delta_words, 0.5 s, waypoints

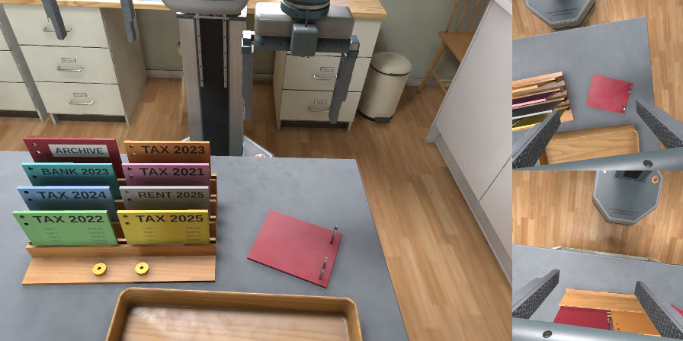R -302 357 730, 1 100 0, 100 -1 0, 128. L 74 367 504, 1 100 0, 100 -1 0, 128. Base. Camera 1479, 3 71 71, 100 -5 0

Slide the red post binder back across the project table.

R right 6 near 2 L right 6 down 4 near 2 B539603505
